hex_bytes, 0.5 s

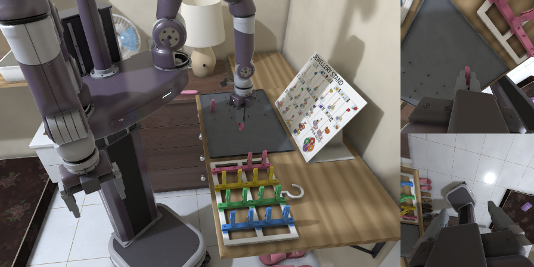R -252 531 411, 0 100 -1, -88 0 -47, 94. L 142 682 919, 1 100 1, -78 1 -63, 11. Base. Camera 802, -2 63 77, 100 3 0

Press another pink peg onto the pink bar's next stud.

803804802800800800000B03B8179F7F4804C67FF9800800800
